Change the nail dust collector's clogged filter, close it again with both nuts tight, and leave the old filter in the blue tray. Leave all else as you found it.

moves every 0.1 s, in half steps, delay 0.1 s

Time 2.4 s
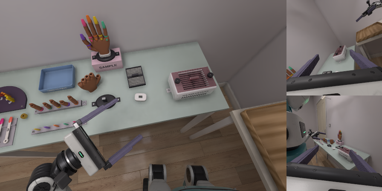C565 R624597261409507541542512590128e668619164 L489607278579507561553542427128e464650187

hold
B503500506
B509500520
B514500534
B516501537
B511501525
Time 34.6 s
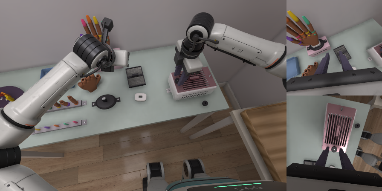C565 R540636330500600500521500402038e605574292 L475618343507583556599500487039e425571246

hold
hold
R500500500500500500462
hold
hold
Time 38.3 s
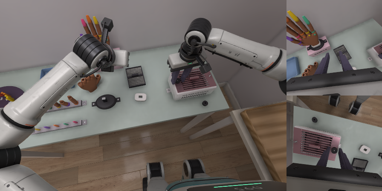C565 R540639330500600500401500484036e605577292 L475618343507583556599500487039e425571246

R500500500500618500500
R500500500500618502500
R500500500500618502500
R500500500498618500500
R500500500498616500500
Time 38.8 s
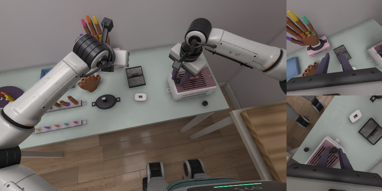C565 R540639330500600500443500582036e605576292 L475618343507583556599500487039e425571246

R500500500500616500500
R500500500502618500500
R500500500500618500500
R500500500500618502500
R500500500500618502500
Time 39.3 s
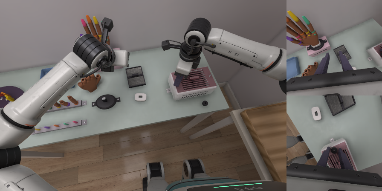C565 R540639330500600500548500588036e604576292 L475618343507583556599500487039e425571246

R500500500500616500500
R500500500500616500500
R500500500500618500500
R500500500500618500500
R500500500500618500500
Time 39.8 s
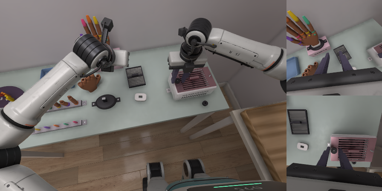C565 R540639330500600500600500495036e605576292 L475618343507583556599500487039e425571246

R500500500498618500500
R500500500498616500500
R500500500500616500500
R500500500500610500464
R500500500500568500500
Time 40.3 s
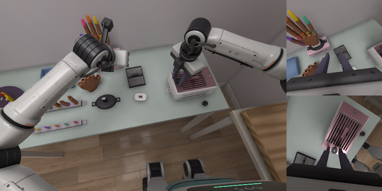C565 R540639330500600500540500408036e605575292 L475618343507583556599500487039e425571246

R500500500500524500500
hold
hold
hold
R500500500500492500500
R500500500500450500500
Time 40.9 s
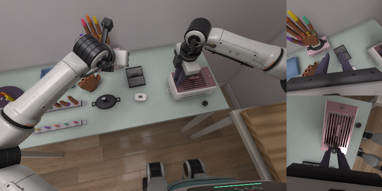C565 R540639330500600500521500402025e605575292 L475618343507583556599500487039e425571246

R500500500500406500500
R500500500500386500500
R500500500502382500500
R500500500502382500500
R500500500500382500500
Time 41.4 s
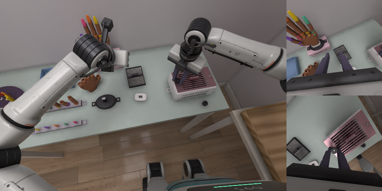C565 R540639330500600500585500448025e605575292 L475618343507583556599500487039e425571246

R500500500500382500500
R502500500500382500500
R502500500500384500500
R502500500500384500500
R502500500500382500500
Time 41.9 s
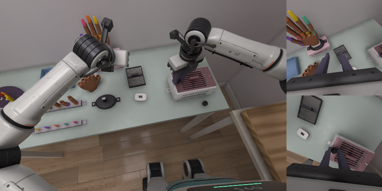C565 R540639330500600500584500554025e605576292 L475618343507583556599500487039e425571246

R502500500500382500500
R502500500500382500500
R502500500500382500500
R502500500502384500500
R502500500502384500500
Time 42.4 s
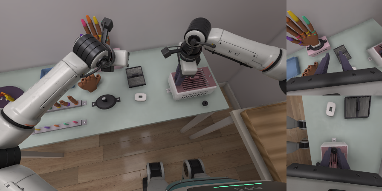C565 R540639330500600500488500599025e604576292 L475618343507583556599500487039e425571246

R502500500500382500500
R502500500500382500500
R502500502502382500500
R502500502502382500500
R502500502502384500500
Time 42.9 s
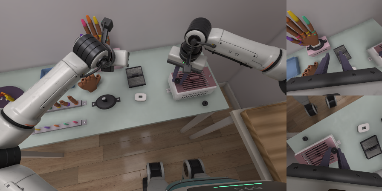C565 R540639329500600500405500532025e605576292 L475618343507583556599500487039e425571246

R502500502502392500511
R502500502502432500500
R502500502500476500500
hold
hold
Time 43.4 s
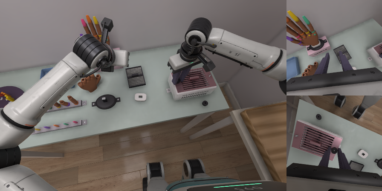C565 R540639330500600500409500459036e605577292 L475618343507583556599500487039e425571246

hold
hold
hold
R500500500500550500500
R500500500500600500500
R500500500500616500500
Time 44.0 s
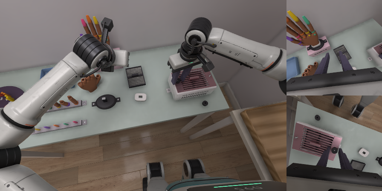C565 R540639330500600500404499474036e605577292 L475618343507583556599500487039e425571246

R498500500500616500500
R498500500500616500500
R500498500500618500500
R500498500500618500500
R500500500500618502500
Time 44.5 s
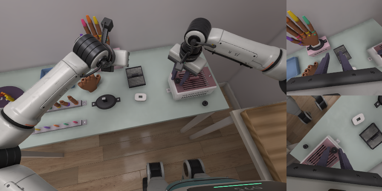C565 R540638330500600500433500575036e605576292 L475618343507583556599500487039e425571246

R500502500500618502500
R500500500500618500500
R500500498498616500500
R500500498500616500500
R500500500500618500500
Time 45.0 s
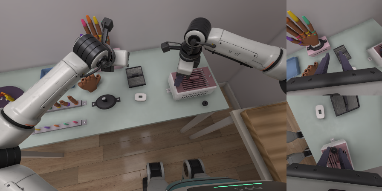C565 R540638330500600500538500593036e605576292 L475618343507583556599500487039e425571246

R500500502500618502500
R500500500500618500500
R500500500500618500500
R498500500500616500500
R500500500500616500500
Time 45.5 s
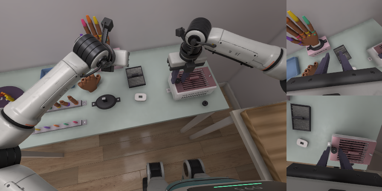C565 R540638330500600500600500506036e605575292 L475618343507583556599500487039e425571246

R500500500500618500500
R500500500500618500500
R500500500500618500500
R500500500500610500464
R500500500500568502500
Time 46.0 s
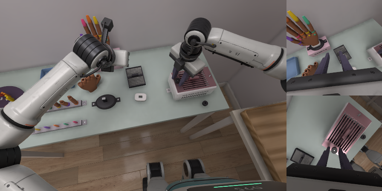C565 R540638330500600500549500413036e605575292 L475618343507583556599500487039e425571246

hold
hold
hold
R498500500500500500500
R498500500500492500500
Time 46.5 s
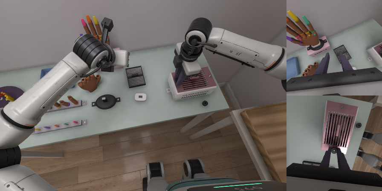C565 R540638330499600500521500402023e605575292 L475618343507583556599500487039e425571246

R498500500500450500500
R498500500500406498500
R498500500500386498500
R498500500500382500500
R498500500500382500500
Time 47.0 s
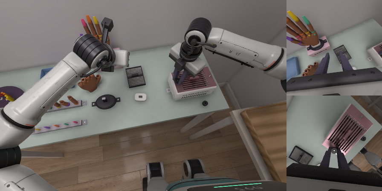C565 R540638330500600500572500430023e605575292 L475618343507583556599500487039e425571246

R498500500500382500500
R498500500500382500500
R500500500500382500500
R500500500500382500500
R500500500502384500500
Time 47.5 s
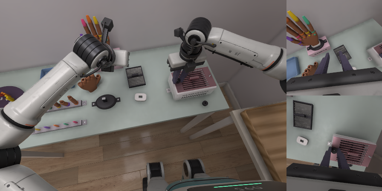C565 R540638330500600500594500534023e604575292 L475618343507583556599500487039e425571246

R500500500502384500500
R500500500500382500500
R500500500500382500500
R500500500500382500500
R500500500502382500500
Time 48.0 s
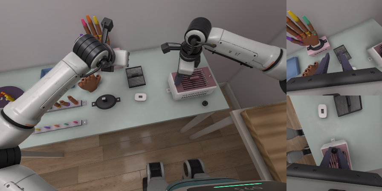C565 R540638330500600500510500599023e605576292 L475618343507583556599500487039e425571246

R500500500502382500500
R500500500502382500500
R500500500500384500500
R500500500500384500500
R500500500502382500500
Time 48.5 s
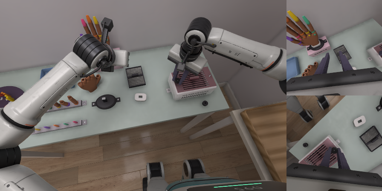C565 R540638329500600500415500553023e605576292 L475618343507583556599500487039e425571246

R500500502502382500500
R500500502500390500513
R500500502500432500500
R500500502502476500500
hold
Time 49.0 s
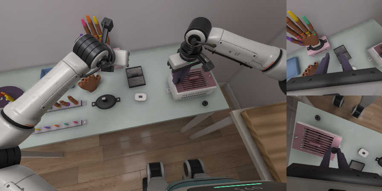C565 R540638329500600500408500461023e604576292 L475617343507583556599500487039e425571246

hold
R500500500
R500500498500510500500
R500500500498550500500
R500500500498594500500
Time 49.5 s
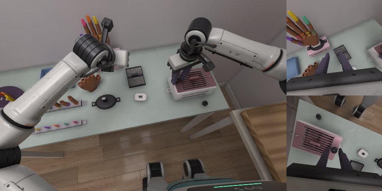C565 R540638330500600501408500462036e605576292 L475618343507583556599500487039e425571246

R500500500500614500500
R500500500500616500500
R500500500500616500500
R500500500500618500500
R500500500500618500500
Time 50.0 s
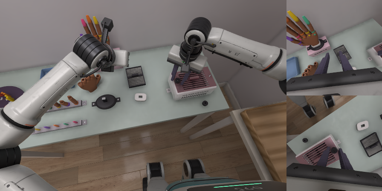C565 R540638330500600500418500558036e604576292 L475618343507583556599500487039e425571246

R500500500500618502500
R498500500500618502500
R500500500500618500500
R500500500500616500500
R500500498500616500500
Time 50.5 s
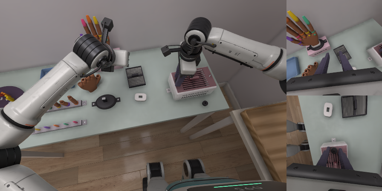C565 R540638330500600500517500599036e604576292 L475618343507583556599500487039e425571246

R500500500500618500500
R500500500500618500500
R500500500500618500500
R500500500500618500500
R500500500500616502500
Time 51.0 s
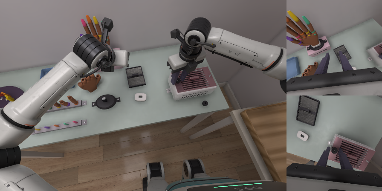C565 R540638330500600500596500528036e604575292 L475618343507583556599500487039e425571246

R500500500500616502500
R502500500500618500500
R500500500500618500500
R498500500500618500500
R500500500498610500464
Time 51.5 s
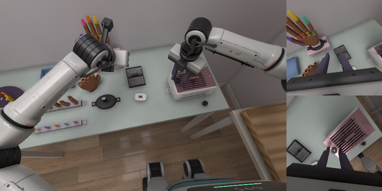C565 R540638330500600501567501426036e605575292 L475618343507583556599500487039e425571246

R500500500498568500500
hold
hold
hold
hold
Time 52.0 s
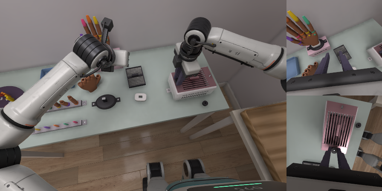C565 R540638330500600500521500402024e604575292 L475618343507583556599500487039e425571246

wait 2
R500498500502450500500
R500498500502402500500
R500498500500384500500
R500498500500382500500
R500498500500382500500
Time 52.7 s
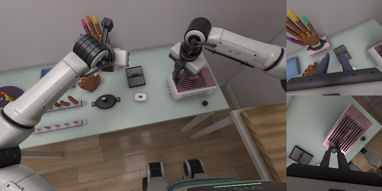C565 R540638329500600500572500431024e604575292 L475618343507583556599500487039e425571246

R500498500500384500500
R500496500500384500500
R500496502500382500500
R500496502502382500500
R500496502502382500500
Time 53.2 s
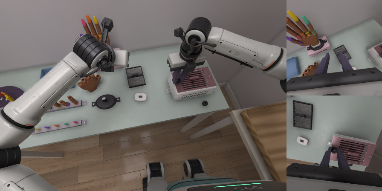C565 R540638329500600500594500534024e604575292 L475618343507583556599500487039e425571246

R500496500500382500500
R498496500500382500500
R498494500500382500500
R498494500500384500500
R498494500500384500500
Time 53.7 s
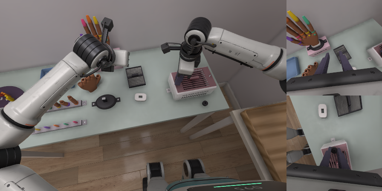C565 R540638330500600500510500599024e604576292 L475618343507583556599500487039e425571246

R498494500500382500500
R498494500500382500500
R498494500500382500500
R498494500500382502500
R498492500500382502500
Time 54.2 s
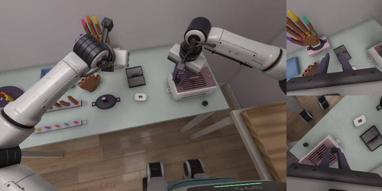C565 R540638330500600500415500553024e604576292 L475618343507583556599500487039e425571246

R500494500502382500500
R500500500502390500500
R500502500500432500500
hold
hold
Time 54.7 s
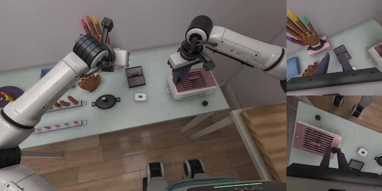C565 R540637330499600500408499461024e605576292 L475618343507583556599500487039e425571246

R500502500500500498500
hold
R500500500500500500500
R500496500
R500478500
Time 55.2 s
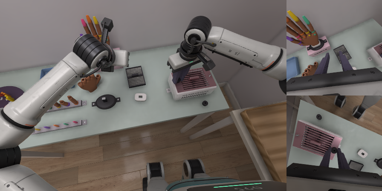C565 R540637330500600500409500459024e604576292 L475618343507583556599500487039e425571246

R503458495500506500500
R519462463500530500500
R536476432500556500500
R547488412498572500500
R548502406496576499500
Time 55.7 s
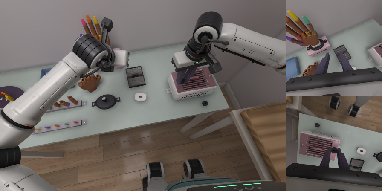C565 R543630322500600501402500480024e612572292 L475618343507583556599500487039e425571246

R540534425498564500500
R528566449498544500500
R514588473496522499500
R504594491
R500584498
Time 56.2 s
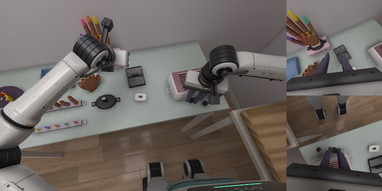C565 R552642305500600500404500529024e625578291 L475618343507583556599500487039e425571246

R500568500
R500550500
R498534502502500502518
R500518500
hold
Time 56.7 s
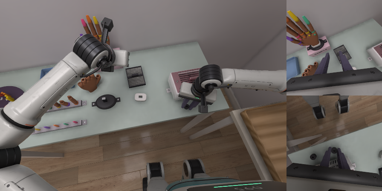C565 R552659305500600500404500529024e626587290 L475618343507583556599500487039e425571246

R500500500
R500500500
hold
hold
hold
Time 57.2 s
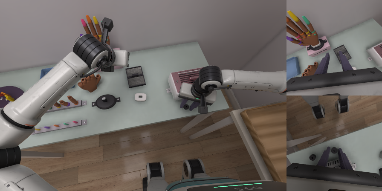C565 R552659305499600500404499529042e626587290 L475618343507583556599500487039e425571246

hold
hold
R500474500
R500444500
R500418500
R500404500500504498500
